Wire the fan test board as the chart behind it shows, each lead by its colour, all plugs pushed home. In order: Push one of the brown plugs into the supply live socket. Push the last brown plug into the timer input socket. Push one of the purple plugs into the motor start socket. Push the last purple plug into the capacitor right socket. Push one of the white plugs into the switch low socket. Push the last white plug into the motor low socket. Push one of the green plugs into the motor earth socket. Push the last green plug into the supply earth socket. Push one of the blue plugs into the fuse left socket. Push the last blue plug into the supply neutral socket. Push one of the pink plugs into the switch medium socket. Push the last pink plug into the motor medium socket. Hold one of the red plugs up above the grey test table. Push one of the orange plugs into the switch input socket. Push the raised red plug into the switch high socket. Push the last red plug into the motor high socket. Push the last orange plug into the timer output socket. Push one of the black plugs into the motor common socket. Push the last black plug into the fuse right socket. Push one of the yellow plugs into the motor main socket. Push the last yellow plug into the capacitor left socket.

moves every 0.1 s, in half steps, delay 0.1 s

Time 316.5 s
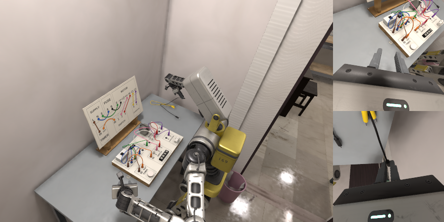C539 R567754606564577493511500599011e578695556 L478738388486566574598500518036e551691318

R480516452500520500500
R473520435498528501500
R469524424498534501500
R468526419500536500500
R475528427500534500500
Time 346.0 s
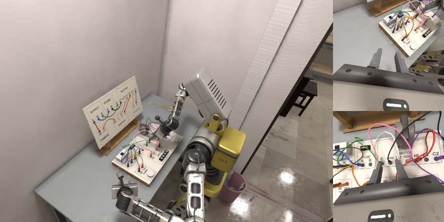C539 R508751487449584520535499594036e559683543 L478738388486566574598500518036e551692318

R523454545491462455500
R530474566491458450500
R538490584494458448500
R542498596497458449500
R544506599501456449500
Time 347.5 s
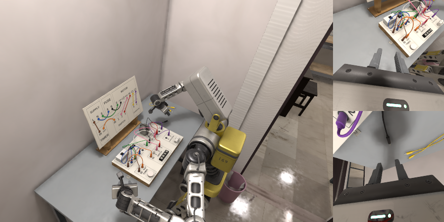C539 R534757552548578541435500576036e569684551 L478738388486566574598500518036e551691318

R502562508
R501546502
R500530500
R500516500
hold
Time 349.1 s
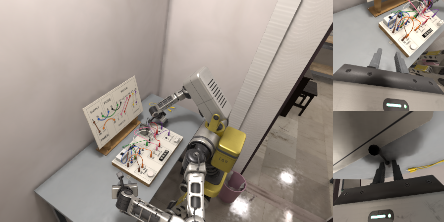C539 R534779554549577542435500576021e565697548 L478738388486566574598500518036e551691318

hold
hold
hold
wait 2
R501494502e497488499
R501482502e502482503
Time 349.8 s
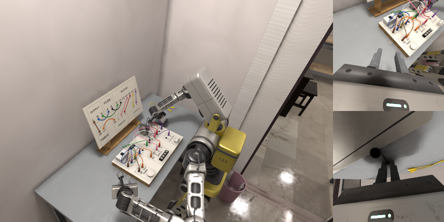C539 R534778554549577542435500576011e564696548 L478738388486566574598500518036e551691318

R500464500e507476508
R500448496498502501500e517470514
R496430493495506507500e521456518 Le502498499
R493418488491512512500
R491406480486518519500
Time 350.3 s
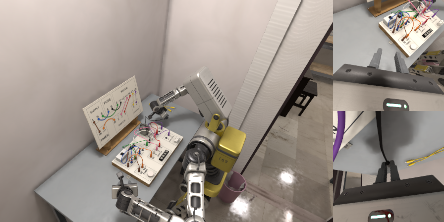C539 R533763553546581537438499579011e569687551 L478738388486566574598500518036e551691318

R488402475482522526500
R486398471480526530500
R484398468479526532500e551452517
R480410461482526533500
R475428452483526535500
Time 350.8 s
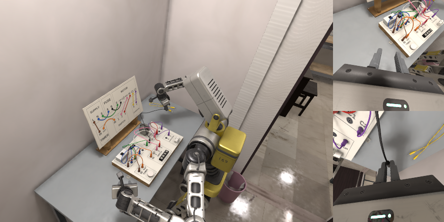C539 R528735543524596512460499591011e583674557 L478738388486566574598500518036e551691318

R468456438485526534500
R461482423486526536500
R455506408489526538500
R453522400492526539500e489504497
R451528397492526539500e474502490
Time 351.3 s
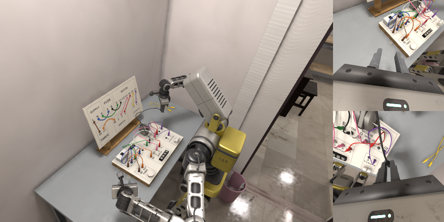C539 R517734520491600500483498599011e584674558 L478738388486566574598500518036e551691318

R451528397494526538500
R452528398495526540500
R451526399497526540500
R451526399500526541500
R453526400504526539500
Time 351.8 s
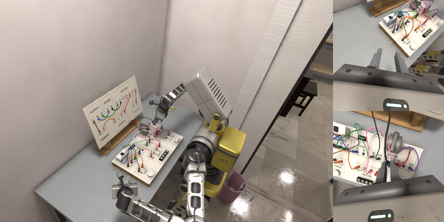C539 R506740496461592503506499600011e570676551 L478738388486566574598500518036e551691318

R454526402504526539500e406516426
R454526406505526538500e405524411
R461534419505522534500
R469542432504518528500
R478554457504512519500
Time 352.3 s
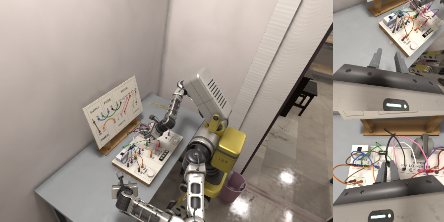C539 R494750472436574519528500596011e548685530 L478738388486566574598500518036e551692318

R489562476504506511500
R495558491e488536479
R499548498e494526485
R500534500
R502522499
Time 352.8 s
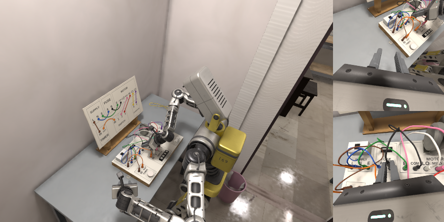C539 R493762470434572521530500596011e544694524 L478738388486566574598500518036e551691318

R500508500
R501504502
hold
R500500500
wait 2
R502502499500502504500
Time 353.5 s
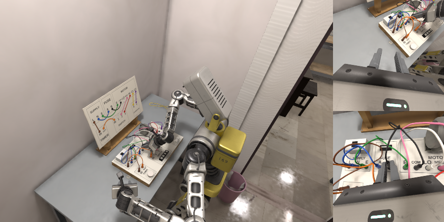C539 R494763470434572521530500596011e544695524 L478738388486566574598500518036e551691318

R501506497499502507500
R501510497
R500510500501500502500
R501508502
R501506502
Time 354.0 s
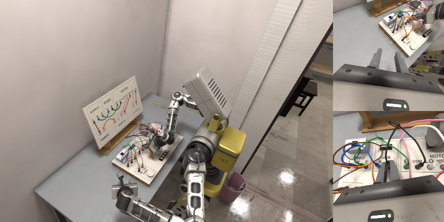C539 R494765470431570522530500595011e544697523 L478738388486566574598500518036e551691318

R503504501499500494500
R504504500496500489500
R508506498496500484500
R510506497495500482500
R511506496494500476500e501486506
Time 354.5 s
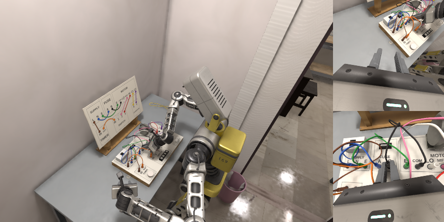C539 R494766470437575520531500595011e545696524 L478738388486566574598500518036e551691318

R511506496494500476500
R508510498497500490500
R504512500500500504500
R504516500501500506500
R504516500
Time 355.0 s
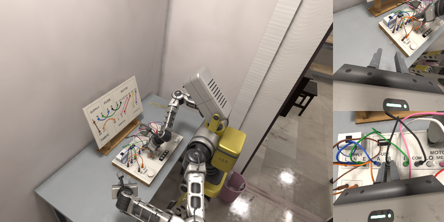C539 R495767470441579518531501595011e545696524 L478738388486566574598500518036e551691318

R504520500
R504524500
R503524501
R501526502
R498526501
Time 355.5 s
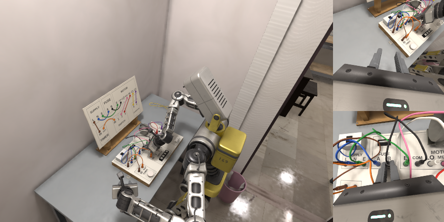C539 R495767470439577519531501595011e545697524 L478738388486566574598500518036e551691318

R498522501
R501516502
R503516501
hold
hold
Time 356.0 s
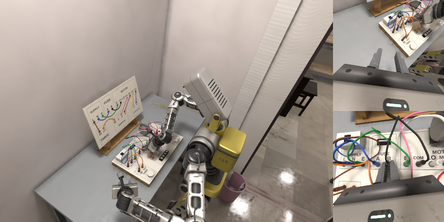C539 R494768470440578519531501595011e545698524 L478738388486566574598500518036e551691318

R502506499
R502498499500500496510
R502496499500500496507
hold
hold
hold
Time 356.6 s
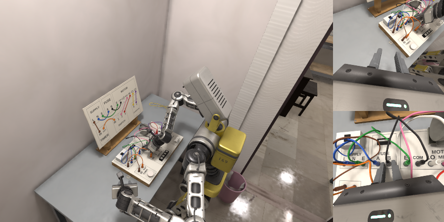C539 R495768470442579519531500595018e545697524 L478738388486566574598500518036e551691318

R500492500
R502482499e499482503
R506466499e499474503
R510452497500500500518e500466504
R510434497498498497500
R510424501497498490500
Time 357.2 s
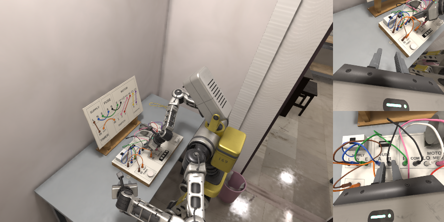C539 R496759469442579518531500595035e545690525 L478738388486566574598500518036e551691318

R514424513496498484500
R519434526494498478500
R527456549494498476500
R538476568493498474500e554480568
R545490585492498473500e566488573
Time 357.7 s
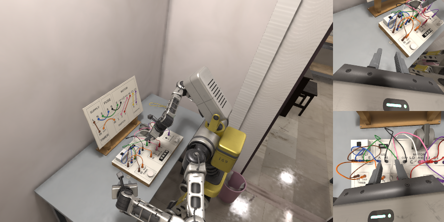C539 R502743477456589513529500596036e554680537 L478738388486566574598500518036e551691318

R549498592492496473500e575494573
R551504595493496472500e579500568
R551504595493496472500e578502557
R551502595493498472500e578500550
R549502596494498473500
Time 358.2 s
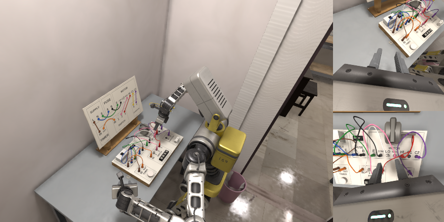C539 R515743501479598505525500597036e575680554 L478738388486566574598500518036e551691318

R551502595494498473500
R551502595493496472500
R552504597493496472500
R552506597495496471500
R551508595495498471500
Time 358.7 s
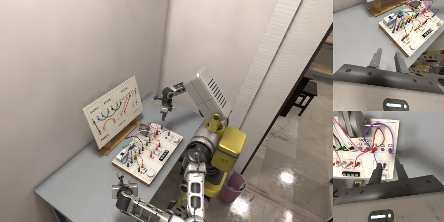C539 R529743527504600498523501597036e591682561 L478738388486566574598500518036e551691318

R550512593496498472500e532500507
R551514595496496472500
R551514595496496472500
R551516595495496471500
R549516596496496472500
